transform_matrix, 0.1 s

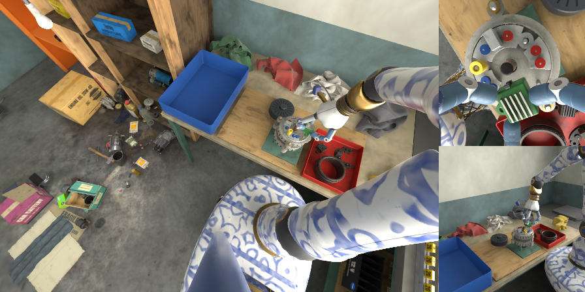R 413 43 176, -2 24 -97, 50 -84 -21, 36, tips 0 -24 133, 22 14 132, -23 14 133. Base. Camera -8 179 711, 35 19 -91, 48 -88 0
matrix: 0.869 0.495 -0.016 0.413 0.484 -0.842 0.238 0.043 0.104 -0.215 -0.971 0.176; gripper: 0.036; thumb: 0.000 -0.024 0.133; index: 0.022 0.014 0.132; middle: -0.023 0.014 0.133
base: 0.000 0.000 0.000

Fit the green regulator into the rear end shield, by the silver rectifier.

matrix: 0.866 0.498 -0.039 0.415 0.492 -0.837 0.241 0.043 0.087 -0.228 -0.970 0.175; gripper: 0.021; thumb: 0.000 -0.014 0.127; index: 0.014 0.010 0.129; middle: -0.012 0.005 0.126
